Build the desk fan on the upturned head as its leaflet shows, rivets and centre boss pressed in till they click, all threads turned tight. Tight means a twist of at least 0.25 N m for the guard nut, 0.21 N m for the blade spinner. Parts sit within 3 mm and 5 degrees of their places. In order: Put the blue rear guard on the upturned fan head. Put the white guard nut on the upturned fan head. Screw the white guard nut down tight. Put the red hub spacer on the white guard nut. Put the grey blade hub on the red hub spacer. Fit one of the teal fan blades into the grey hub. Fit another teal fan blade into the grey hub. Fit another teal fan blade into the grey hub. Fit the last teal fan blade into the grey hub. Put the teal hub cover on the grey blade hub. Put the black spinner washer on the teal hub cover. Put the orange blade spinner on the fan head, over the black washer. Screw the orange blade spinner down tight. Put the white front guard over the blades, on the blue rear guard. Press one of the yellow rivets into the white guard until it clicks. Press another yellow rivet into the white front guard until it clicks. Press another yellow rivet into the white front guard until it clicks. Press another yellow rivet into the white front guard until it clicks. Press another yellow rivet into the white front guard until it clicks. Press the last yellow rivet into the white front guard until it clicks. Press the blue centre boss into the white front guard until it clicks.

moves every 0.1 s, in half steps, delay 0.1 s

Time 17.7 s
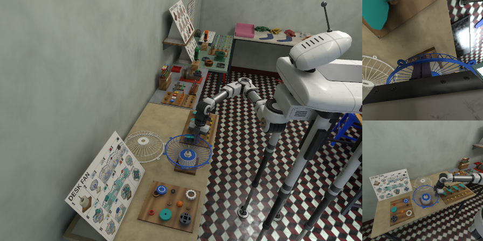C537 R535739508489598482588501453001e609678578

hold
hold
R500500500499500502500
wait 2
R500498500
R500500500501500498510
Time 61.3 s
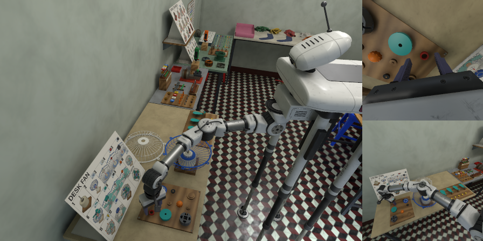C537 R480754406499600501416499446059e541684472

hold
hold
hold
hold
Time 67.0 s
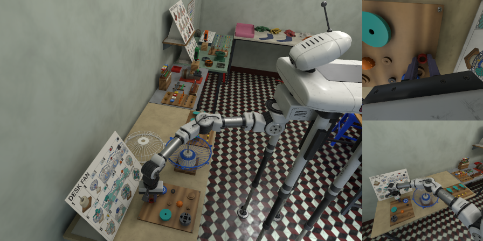C537 R477760422498600501400499496025e539684486

R500462503
R508440512
R518428522
R528420541
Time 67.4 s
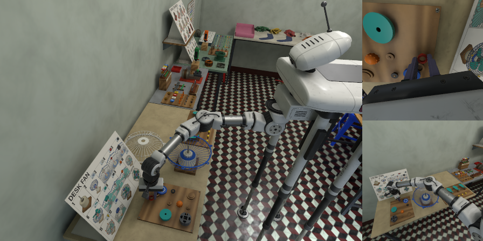C537 R478751424498600501400498496025e539678491

R540420559
R549424569
R555432574500500497500e524456597
R557438578e531462598
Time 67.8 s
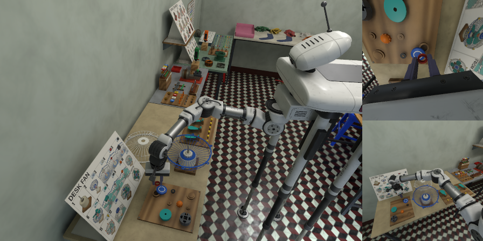C537 R485736434498600501400498496025e541669505

R558444581
R559448585
R561452586
R562458588
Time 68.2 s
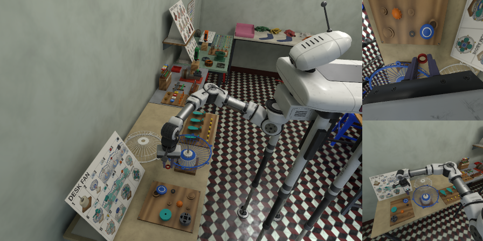C537 R499723453498600501400498496025e552658530

R562462588
R564466589498500499500
R564472589
R561484584e573494575
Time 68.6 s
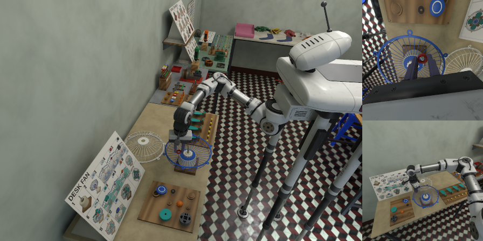C537 R511716469498600500400498496025e562654543

R552496572e563504562
R535514549
R518524525
R507520511
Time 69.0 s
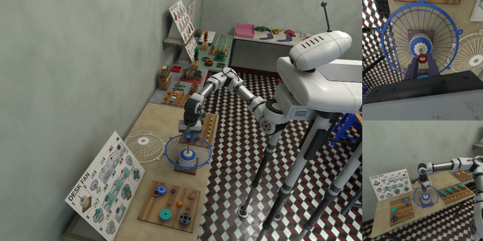C537 R522715484498600500400498496025e575654557

hold
hold
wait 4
R500502500
R501508498500500497500
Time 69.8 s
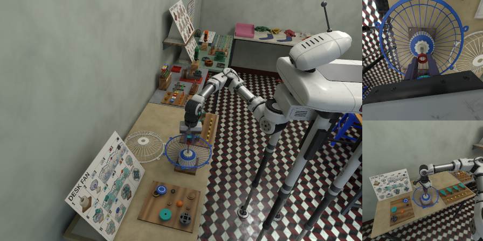C537 R523717485498600500400498496025e576655558

R501512498
R501512498
R501510498
R500510500501498498500
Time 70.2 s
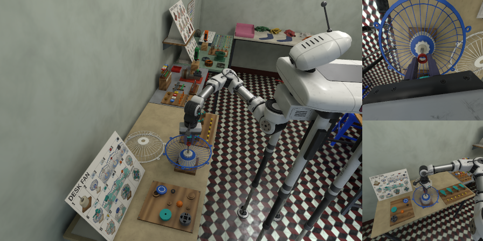C537 R523720485500600500400500496025e576656558

R500512500
R500512500
R500512500
R500512500
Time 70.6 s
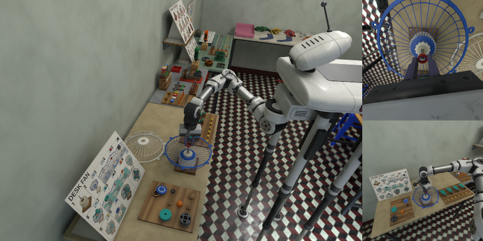C537 R523722485500600501400500495025e575657557

R500512500
R500510500
R502510501
R502510501
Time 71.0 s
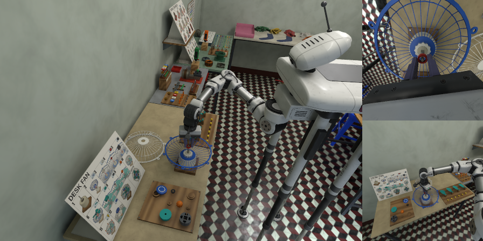C537 R523724485500600501400500495025e574658557

R500512500
R498512499
R500512500
R500510500
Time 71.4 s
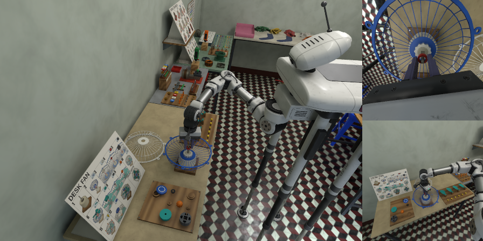C537 R523727485500600501400500495025e574659557

R500510500
R500512500
R500512500
R500512500
